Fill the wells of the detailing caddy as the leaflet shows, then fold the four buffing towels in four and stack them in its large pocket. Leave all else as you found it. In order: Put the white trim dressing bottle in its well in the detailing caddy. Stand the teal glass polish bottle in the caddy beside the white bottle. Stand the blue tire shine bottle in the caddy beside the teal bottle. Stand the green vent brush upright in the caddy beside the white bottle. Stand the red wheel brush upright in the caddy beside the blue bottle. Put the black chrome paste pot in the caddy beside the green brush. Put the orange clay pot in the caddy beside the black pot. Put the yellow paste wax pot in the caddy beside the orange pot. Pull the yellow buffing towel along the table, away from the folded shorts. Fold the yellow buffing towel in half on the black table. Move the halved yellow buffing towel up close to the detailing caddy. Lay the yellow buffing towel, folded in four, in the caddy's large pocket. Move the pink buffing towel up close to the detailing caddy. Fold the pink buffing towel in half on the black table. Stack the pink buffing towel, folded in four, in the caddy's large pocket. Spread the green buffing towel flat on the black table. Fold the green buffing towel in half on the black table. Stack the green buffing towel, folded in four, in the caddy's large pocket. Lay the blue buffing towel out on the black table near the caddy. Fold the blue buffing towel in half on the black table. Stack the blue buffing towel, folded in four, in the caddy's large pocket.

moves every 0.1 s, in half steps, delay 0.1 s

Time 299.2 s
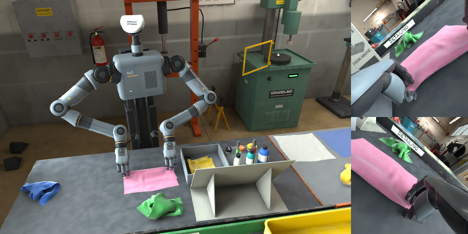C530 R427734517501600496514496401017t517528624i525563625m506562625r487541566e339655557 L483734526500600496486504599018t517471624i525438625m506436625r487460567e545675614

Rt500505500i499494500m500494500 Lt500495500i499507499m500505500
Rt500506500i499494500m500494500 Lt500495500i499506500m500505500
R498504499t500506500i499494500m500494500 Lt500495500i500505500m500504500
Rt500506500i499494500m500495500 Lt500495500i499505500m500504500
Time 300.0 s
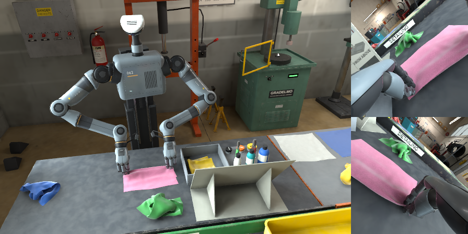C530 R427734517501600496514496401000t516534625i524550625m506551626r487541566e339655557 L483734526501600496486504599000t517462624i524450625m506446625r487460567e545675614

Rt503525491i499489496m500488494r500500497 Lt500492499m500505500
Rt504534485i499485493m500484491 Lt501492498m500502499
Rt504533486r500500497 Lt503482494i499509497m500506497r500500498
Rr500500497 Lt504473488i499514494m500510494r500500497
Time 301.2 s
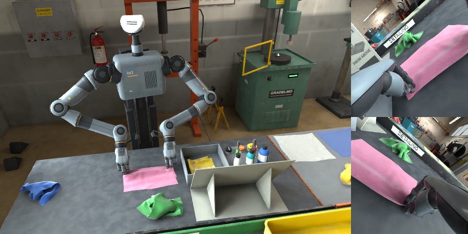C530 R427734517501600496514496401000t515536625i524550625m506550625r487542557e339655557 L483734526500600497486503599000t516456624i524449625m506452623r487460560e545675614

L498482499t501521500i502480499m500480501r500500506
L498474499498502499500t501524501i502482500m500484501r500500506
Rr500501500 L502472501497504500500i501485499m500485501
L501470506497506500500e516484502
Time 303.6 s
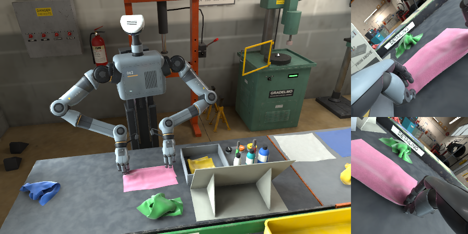C530 R427734517501600496514496401000t515536625i524550625m506550625r486543557e339655557 L482732527500600496487504599018t517469622i525434624m506434623r487460565e546674614

L500514500i500499500
L500512500
L498508499
hold
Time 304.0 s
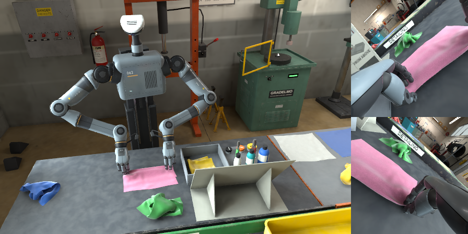C530 R427734517501600496514496401000t515536625i524550625m506550625r486543557e339655557 L482734527500600496487504599025t516474623i525432625m506433624r487460567e545675615

Lt501500500m500499501
Li500499500m500498501
hold
Lt501498501i500502500m500501501
Lt500496500i500504500m500504500
Lt500495500i500504500
Lt500494500i500505500m500504500
Li500505500m500504501
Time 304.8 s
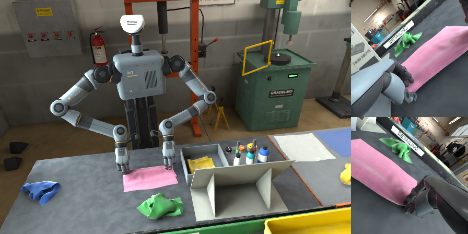C530 R427734517501600496514496401000t515536625i524550625m506550625r486543557e339655557 L482734527500600496487504599021t516473624i525435625m506436624r487460567e545675615

Lt501495500i500505500
Lt501493500i499506500m500504501
Lt501493499i499506499m500505500
Lt500493499i499507499m500505500
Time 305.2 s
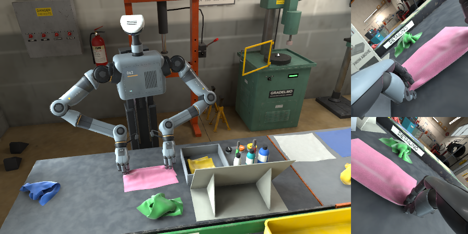C530 R427734517501600496514496401000t515536625i524550625m506550625r486543557e339655557 L482734527500600496487504599013t516469624i525439625m506440625r487460567e545675615

Lt500492499i499507499m500505500
Lm500505500
Lt500495500i500504500m500504501
Lt500494500i500505500m500504501
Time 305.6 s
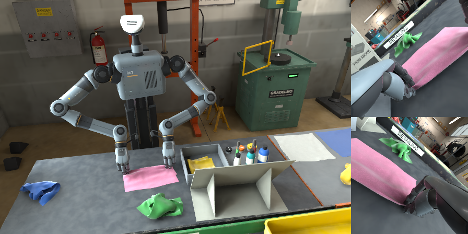C530 R427734517501600496514496401000t515536625i524550625m506550625r486543557e339655557 L482734527500600495487505599001t517463624i524446625m506446624r487460567e545675615

Li500505499m500499500
Lt501492498m500502499
Lt502481493i499509496m500507496r500499498
Lt503472488i499514494m500512494r500500497
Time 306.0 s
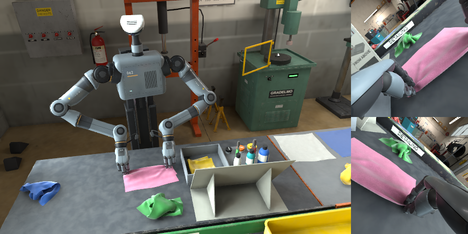C530 R427734517501600496514496401000t515536625i524550625m506550625r486543557e339655557 L482734527500600495487505599000t516463625i524447625m506448624r487460567e545675615

Lt504470487i499516494m500513494
Lt504470487r500500497
Lr500500497
Lr500500497
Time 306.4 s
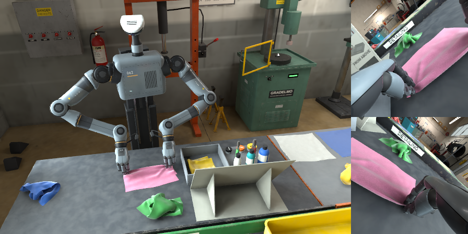C530 R427734517501600496514496401000t515536625i524550625m506550625r486543557e339655557 L482734527500600495487505599000t516462625i524449625m506451624r487460563e545675615

Li499515494r500500497
Lr500500497
hold
Lm500512494r500499498
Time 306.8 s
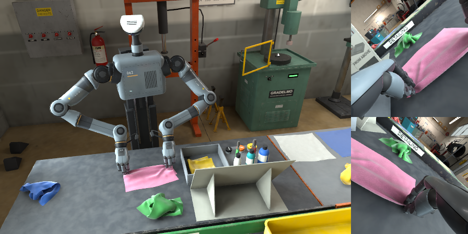C530 R427734517501600496514496401000t515536625i524550625m506550625r486543557e339655557 L482734527500600496487504599000t516462625i524450625m506451624r487460559e545675615

Li499515494r500499498
hold
Lt504468486r500499499
R498502499 L503506502
R498498499 L502502501r500499499
R498490499 L503494500r500499499
R500482500 L501484498
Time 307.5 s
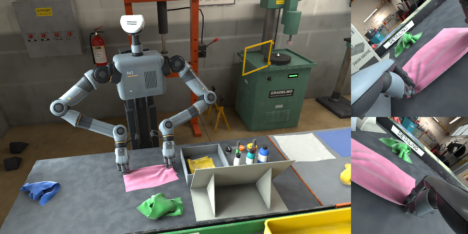C530 R427734517501600496514496401000t515536625i524550625m506550625r486543557e339655557 L482734527500600496487504599000t516462625i524450625m506451624r487458557e545675615

R500476500 L500476497
R501474498 L501472496
R501470493 L503468493
R502466488e497478488 L503466490
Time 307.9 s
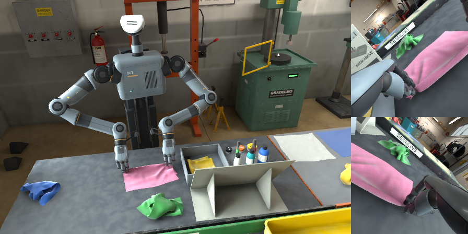C530 R427729517501600496514496401000t515536625i524550625m506550625r486543557e338653556 L482730526500600496487504599000t516462625i524450625m506452624r486457556e546674614

R502464484502500501500 L502464484503500500500
R503462480 L502462478e506486474
R504458475 L503458474e505484471
R504456473 L505456471e502484471
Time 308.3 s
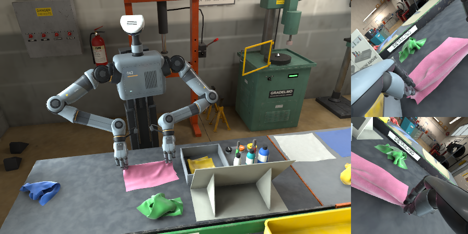C530 R427721513500600497514497401000t515536625i524550625m506550625r486543557e337648554 L482722523500600497487503599000t516462625i524450625m506452624r486457556e547672610

R502456471503500500500 L505454468503500500500
R504456470 L505454468
R505456471 L505456468
R504456470502500501500 L505456468
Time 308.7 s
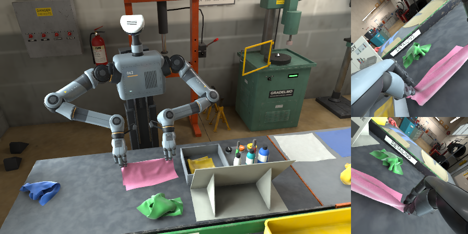C530 R428712507501600498514498401000t515536625i524550625m506550625r486543557e337643551 L483712516500600498487502599000t516462625i524450625m506452624r486457556e547668604

R504458470 L505456468502500501500
R503460467 L505458465
R504464463 L507464459
R505470458 L508470455501500498500
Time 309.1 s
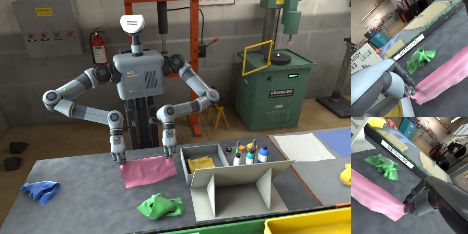C530 R429702500500600499514499401000t515536625i524550625m506550625r486543557e338639548 L484702509500600499487501599000t516462625i524450625m506452624r486457556e546665597

R507476452e513486480 L507476452e492480463
R507482449501500498500 L507482449e490480464
R507488449 L510488446
R509490451500500500500 L510490446
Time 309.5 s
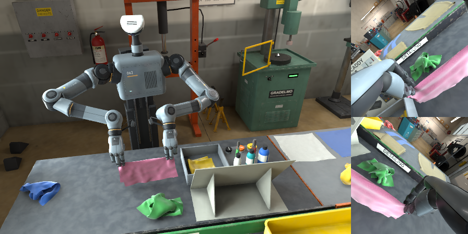C530 R430697490500600500514500401000t515536625i524550625m506550625r486543557e341636544 L486697498501600500486500599000t516462625i524450625m506452624r486457556e544661590

R507490452 L508490448
R506490454 L506492451
R504494463 L506494461
R503496474 L503494474
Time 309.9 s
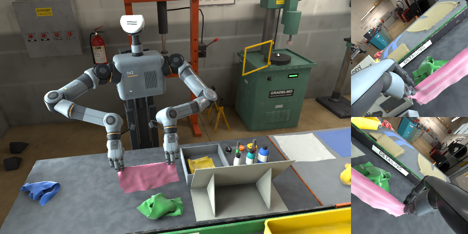C530 R432695479500600500514500401000t515536625i524550625m506550625r486543557e345637540 L488695487500600500486500599000t516462625i524450625m506452624r486457556e540659583

R502496488 L503496487
hold
R500498500
R500500500
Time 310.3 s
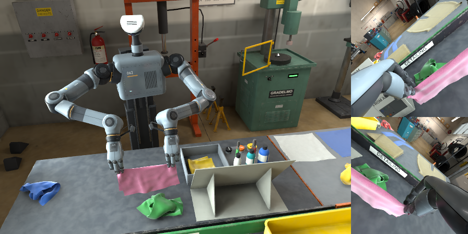C530 R432695475500600500514500401000t515536625i524550625m506550625r486543557e346637539 L488694483500600500487500599000t516462625i524450625m506452624r486457556e539658581

hold
hold
hold
hold
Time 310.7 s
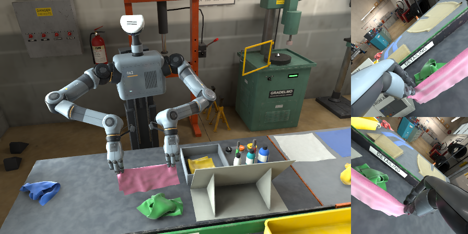C530 R432695475500600500514500401000t515536625i524550625m506550625r486543557e346637539 L488694483500600500487500599000t516462625i524450625m506452624r486457556e539658581

hold
hold
hold
hold
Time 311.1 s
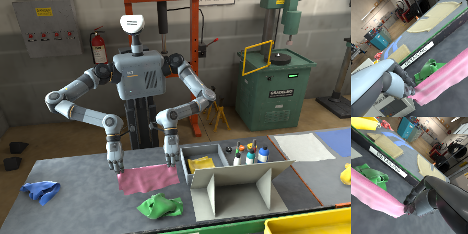C530 R432695475500600500514500401000t515536625i524550625m506550625r486543557e346637539 L488694483500600500486500599000t516462625i524450625m506452624r486457556e539658581

hold
hold
hold
hold
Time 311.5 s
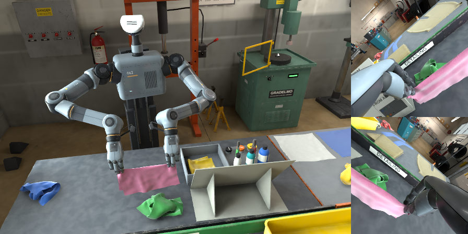C530 R432695475500600500514500401000t515536625i524550625m506550625r486543557e346637539 L488694483500600500486500599000t516462625i524450625m506452624r486457556e539658581

hold
hold
hold
hold
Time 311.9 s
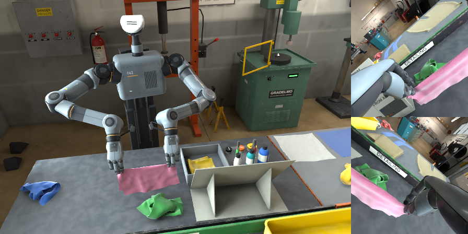C530 R432695475500600500514500401000t515536625i524550625m506550625r486543557e346637539 L488694483500600500486500599000t516462625i524450625m506452624r486457556e539658581

hold
hold
hold
hold
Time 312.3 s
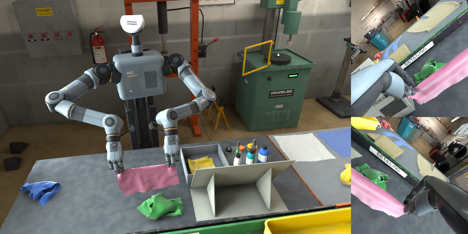C530 R432695475500600500514500401000t515536625i524550625m506550625r486543557e346637539 L488694483500600500486500599000t516462625i524450625m506452624r486457556e539658581

hold
R499506502 L500506503
R499514504497500500500 L500514503497500500500
R499526507496500499500 L501526506496500499500
R498536509493500499500 L498536509493500499500
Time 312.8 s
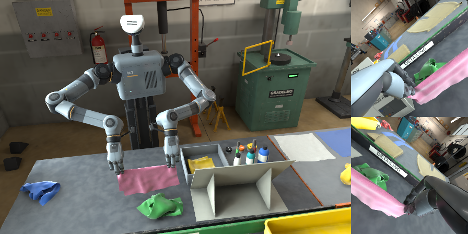C530 R432697476500600498514498401000t515536625i524550625m506550625r486543557e346638540 L488696483500600498486502599000t516462625i524450625m506452624r486457556e539659581

R497542513491500498500 L496542515490500500500
R498542519490500497500 L497542520490500500500e509520527
R495538529488500498500 L498538529488500498500
R494532536486500499500 L497532536487500497500
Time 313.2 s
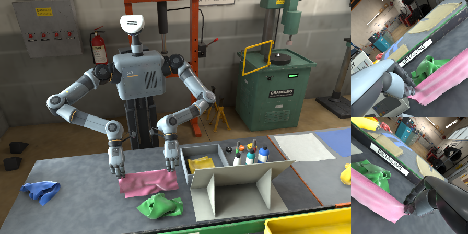C530 R431706479502600492514492401000t515536625i524550625m506550625r486543557e345643542 L488705487501600492486508599000t516462625i524450625m506452624r486457556e540663586

R495528542484500498500e485514522 L493528543484500498500
R494526546484500498500 L495524545484500498500
R494524546484500498500 L494526546484500498500
R492528545486500499500 L494526546484500498500
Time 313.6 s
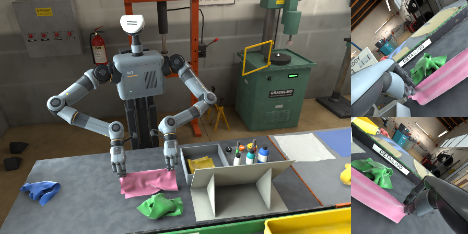C530 R430711488503598480513480403000t515536625i524550625m506550625r486543557e342647547 L487711496503598480487520597000t516462625i524450625m506452624r486457556e542669596

R493528543486500499500 L493526543484500498500
R495528545483500499500 L493526543484500498500
R493528543481500498500 L493528543483500499500e504516547
R492530545483500496500 L495530545481500498500
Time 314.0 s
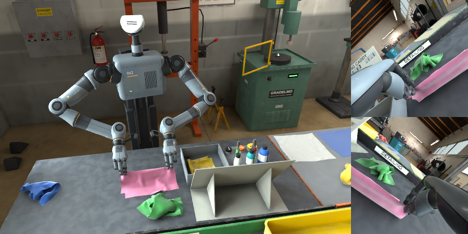C530 R429717497504595468513468406000t515536625i524550625m506550625r486543557e339652554 L485717505505595468487532594000t516462625i524450625m506452624r486457556e543674607

R493530543483500496500 L496530543481500498500
R493530543481500498500e500524523 L495530542481500498500
R495530542481500498500e502522520 L495530542483498496500
R493528541484500498500 L493528541484500498500
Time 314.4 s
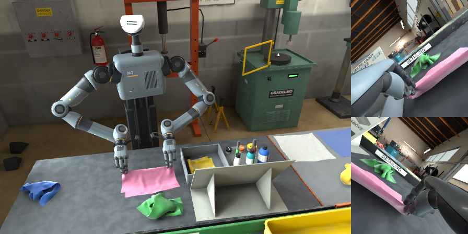C530 R428723506506589455512455412000t515536625i524550625m506550625r486543557e339658559 L484723514506589455488546588000t516462625i524450625m506452624r486457556e543677618

R493526541486500499500 L494526539486500499500
R494520539488500498500 L496520537488500498500
R497514533 L495514535493500499500
R496508527497500500500 L496508527e506498515
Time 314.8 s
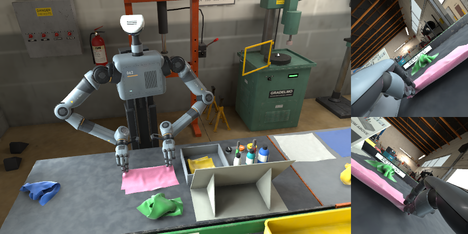C530 R427728515508584447511446417000t515536625i524550625m506550625r486543557e339663564 L483728522508584447489554583000t516462625i524450625m506452624r486457556e542679626

R497504520 L497504520
R497504513 L498502512
hold
hold
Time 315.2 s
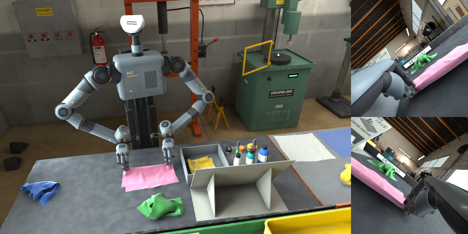C530 R426729519507584446511445417000t515536625i524550625m506550625r486543557e339664566 L482729526507584446488555583000t516462625i524450625m506452624r486457556e543679629

hold
R499494494504500501500 L501494496503500500500
R502486488509500502500 L503486490507500501500
R502474478514500501500 L505474478516500502500
R504466470522500502500 L507466469523500503500
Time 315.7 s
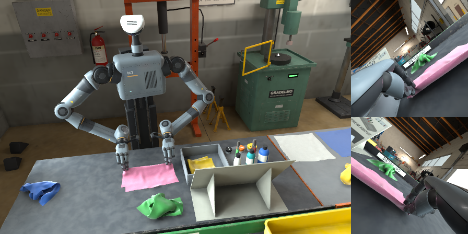C530 R426727518507585449512448415000t515536625i524550625m506550625r486543557e338663566 L482727525507585448488552584000t516462625i524450625m506452624r486457556e543679628

R505460465525500504500e491460470 L503460467526500503500
R506456467527500504500 L505456465526500503500
R504454470529500505500 L505454471527500504500e511480448
R503452477530500504500 L505454478530500504500
